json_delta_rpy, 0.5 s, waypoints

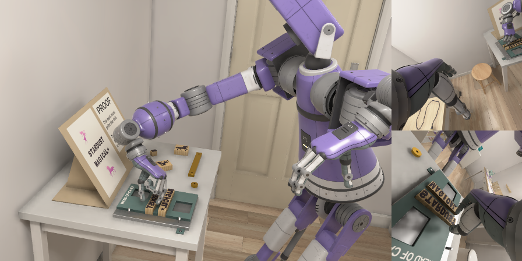R 505 -96 55, 19 31 -93, -86 51 0, 20, tips 15 23 124, 15 71 125, 7 44 67, -10 42 59. L 269 360 363, 0 0 -100, -98 17 0, 96, tips 15 12 123, 21 -106 124, 4 -106 125, -13 -107 122. Base. Camera 746 892 747, -32 -86 -40, -94 32 8

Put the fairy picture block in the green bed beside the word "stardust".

{"right": {"position": {"x": -72.6, "y": -173.0, "z": 10.0}, "rotation": {"roll": -11.4, "pitch": 7.0, "yaw": -32.9}, "grip": 0.39, "thumb": {"thumb_x": 0.0, "thumb_y": -11.9, "thumb_z": 0.0}, "index": {"index_x": 0.0, "index_y": 11.8, "index_z": 0.0}, "middle": {"middle_x": -1.0, "middle_y": -0.2, "middle_z": 6.3}, "ring": {"ring_x": 0.0, "ring_y": -2.0, "ring_z": 7.0}}, "left": {"position": {"x": -0.4, "y": -0.8, "z": 0.3}, "index": {"index_x": 0.1, "index_y": 0.1, "index_z": 0.0}, "middle": {"middle_x": 0.0, "middle_y": 0.1, "middle_z": 0.0}}}
